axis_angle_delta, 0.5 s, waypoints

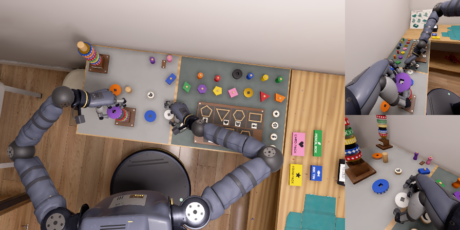R 437 -165 24, -10 48 -87, 98 20 0, 42, tips 15 8 118, 15 86 120, 6 43 74, -10 40 66, -21 39 60. L 445 36 282, -44 -20 -88, -41 91 0, 33, tips 16 -14 111, 15 -79 110, 7 -45 62, -10 -43 56, -22 -42 51. Base. Camera 333 -174 1458, 7 -1 -100, -9 -100 0

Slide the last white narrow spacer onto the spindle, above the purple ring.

right position: 0.0 0.0 -2.5; gripper: 3.0; thumb: 0.1 0.9 -1.1; index: 0.1 -0.9 -1.2; middle: 0.0 0.0 0.0; ring: 0.0 0.0 0.0; little: 0.0 0.0 0.0
left position: -0.2 0.0 -3.0; gripper: 1.8; thumb: 0.0 -0.9 -0.2; index: 0.1 0.9 -0.2; middle: 0.0 0.0 0.0; ring: 0.0 0.0 0.0; little: 0.1 0.1 0.1
base: 0.0 0.0 0.0
